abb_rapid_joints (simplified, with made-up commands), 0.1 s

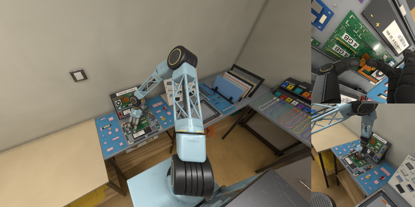R joints 30 59 40 109 -49 38 -94, 649 39 24, -10 11 -99, -68 71 15, 13, tips 0 -19 158, 30 113 166, 0 17 160, -30 115 165. Torso joints 562. Base. Camera 12 168 934, 62 -30 -72, -44 -90 0
MoveAbsJ [30.1,59.3,40.0,108.7,-49.5,37.7,-93.9], v10, fine, tool0;
g_MoveTo 13.2;
Set_thumb [0.0,-19.3,157.9];
Set_index [30.3,113.4,165.5];
Set_middle [0.0,17.2,160.3];
Set_ring [-30.3,114.6,165.1];
Set_torso [562.5];
Set_base [0.0,0.0,0.0];

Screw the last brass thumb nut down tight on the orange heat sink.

MoveAbsJ [30.3,61.2,43.1,107.9,-56.0,43.4,-113.8], v150, fine, tool0;
g_MoveTo 13.0;
Set_thumb [0.0,-18.7,157.9];
Set_index [30.3,122.1,159.0];
Set_middle [0.0,17.3,160.8];
Set_ring [-30.3,122.9,158.5];
